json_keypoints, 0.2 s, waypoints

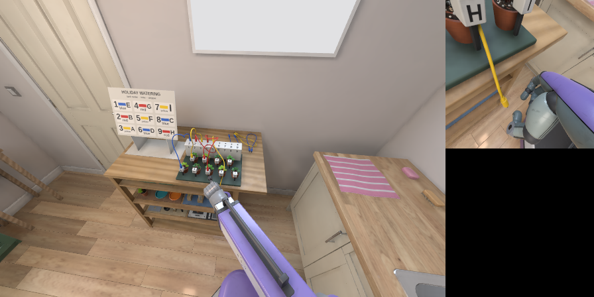R 451 352 864, 2 38 -92, 52 -80 -31, 9, tips 18 28 104, 18 68 105, 6 36 87, -8 31 78, -18 32 70. Base. Head 18 43. Camera 34 198 1686, 70 23 -68, 31 -95 0
{"arm": {"points": [447.7, 306.6, 975.1, 443.1, 363.9, 868.7, 458.2, 340.7, 859.6], "thumb": [17.5, 27.9, 104.1], "index": [17.5, 67.6, 105.0], "middle": [5.9, 36.3, 86.8], "ring": [-8.4, 31.4, 77.9], "little": [-18.0, 32.0, 70.2]}, "base": [0.0, 0.0, 0.000], "head": [0.320, 0.744]}

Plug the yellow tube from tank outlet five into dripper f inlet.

{"arm": {"points": [452.7, 311.5, 963.6, 446.9, 365.1, 855.4, 462.1, 341.9, 847.0], "index": [17.1, 67.8, 104.9], "middle": [6.2, 35.9, 86.3], "ring": [-8.5, 31.3, 77.6], "little": [-17.4, 32.3, 70.8]}, "base": [0.1, 0.0, 0.000]}
